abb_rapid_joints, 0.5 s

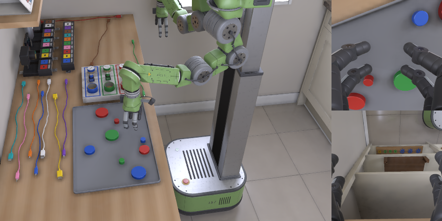R joints 73 -30 76 64 126 141 -37, 188 -542 -4, 0 0 -100, 0 100 0, 126, tips 18 -74 147, 18 74 147, -18 74 147, -18 -74 147. L joints 17 -27 92 48 60 -147 -67, 451 311 59, 0 -1 -100, 33 94 -1, 44, tips 18 30 147, 18 -30 147, -18 -30 147, -18 30 146. Torso joints 713. Base. Camera 551 1483 1157, -15 -74 -66, -98 17 3
T_ROB_R: MoveAbsJ [72.8,-30.2,75.7,63.6,125.6,140.6,-37.2], vmax, fine, tool0;
T_ROB_R: g_MoveTo 126.1;
T_ROB_R: Set_thumb [18.4,-73.8,146.7];
T_ROB_R: Set_index [18.4,73.7,146.7];
T_ROB_R: Set_middle [-18.4,73.7,146.7];
T_ROB_R: Set_ring [-18.4,-73.7,146.7];
T_ROB_L: MoveAbsJ [17.5,-27.1,91.6,47.7,59.9,-146.8,-67.3], vmax, fine, tool0;
T_ROB_L: g_MoveTo 44.0;
T_ROB_L: Set_thumb [18.4,29.9,146.6];
T_ROB_L: Set_index [18.4,-30.1,146.6];
T_ROB_L: Set_middle [-18.4,-29.7,146.5];
T_ROB_L: Set_ring [-18.4,29.5,146.3];
Set_torso [712.7];
Set_base [0.0,0.0,0.0];

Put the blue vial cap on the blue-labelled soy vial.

T_ROB_L: MoveAbsJ [25.8,-23.5,85.5,51.2,61.8,-149.7,-88.5], vmax, fine, tool0;
T_ROB_L: g_MoveTo 43.9;
T_ROB_L: Set_thumb [18.4,30.0,146.6];
T_ROB_L: Set_index [18.4,-30.2,146.5];
T_ROB_L: Set_middle [-18.4,-30.4,146.4];
T_ROB_L: Set_ring [-18.4,30.2,146.3];
Set_base [0.0,0.1,0.0];
